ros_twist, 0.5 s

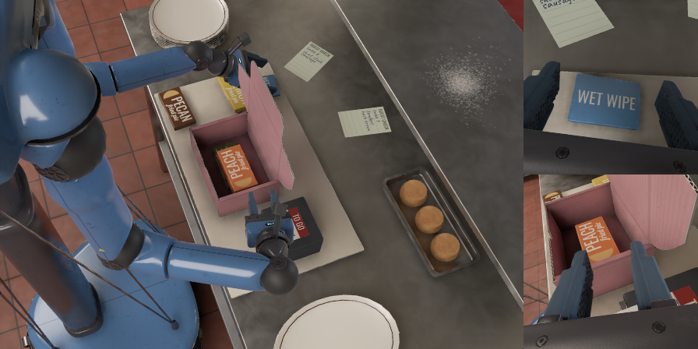R 410 -203 170, 22 91 -36, 97 -24 0, 37. L 584 198 55, 81 -11 -57, -14 -99 -1, 91. Base. Camera 141 -751 1327, 22 45 -86, 93 -37 4

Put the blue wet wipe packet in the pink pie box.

right_twist: {linear: {x: 0.000, y: 0.000, z: 0.000}, angular: {x: 0.00, y: 0.00, z: 0.00}}
right_gripper: {position: 0.037}
left_twist: {linear: {x: 0.022, y: -0.003, z: -0.045}, angular: {x: 0.00, y: 0.00, z: 0.00}}
left_gripper: {position: 0.091}
cmd_vel: {linear: {x: 0.000, y: 0.000}, angular: {z: 0.000}}
